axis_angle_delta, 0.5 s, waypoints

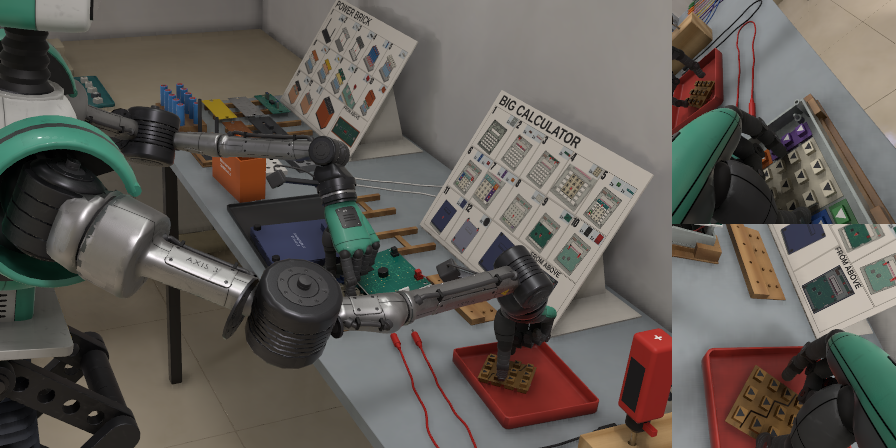R 665 -283 836, 0 0 -100, 70 72 0, 36, tips 15 12 124, 15 82 125, 6 44 74, -10 40 66, -21 39 59. L 522 -5 832, -1 0 -100, -1 100 0, 35, tips 15 -13 124, 15 -81 125, 7 -45 63, -10 -42 56, -22 -42 51. Base. Camera -77 -1232 1618, 39 81 -44, 91 -41 5

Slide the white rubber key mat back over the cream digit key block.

right position: 0.1 2.4 6.7; gripper: 3.6; thumb: 0.0 0.0 0.0; index: 0.0 0.0 0.0; middle: 0.0 0.0 0.0; ring: 0.0 0.0 0.1; little: 0.1 0.1 -0.1
left position: 0.1 1.0 4.2; gripper: 3.6; thumb: 0.0 0.2 0.0; index: 0.0 -0.1 0.1; middle: 0.0 0.1 0.9; ring: 0.0 0.1 0.6; little: 0.1 0.2 0.4
base: 0.0 0.0 0.0
